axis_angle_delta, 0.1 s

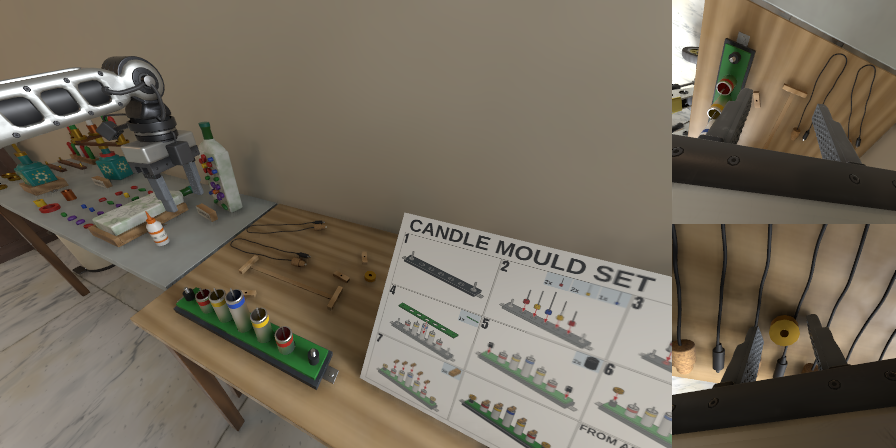R 220 -717 797, 0 0 -100, 34 -94 0, 47. L 440 460 1009, 0 0 -100, 100 6 0, 64. Base. Camera 124 27 1246, 78 25 -58, 30 -95 0

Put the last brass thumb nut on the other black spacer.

right position: 0.0 0.0 0.0; gripper: 0.7
base: 0.0 0.0 0.0
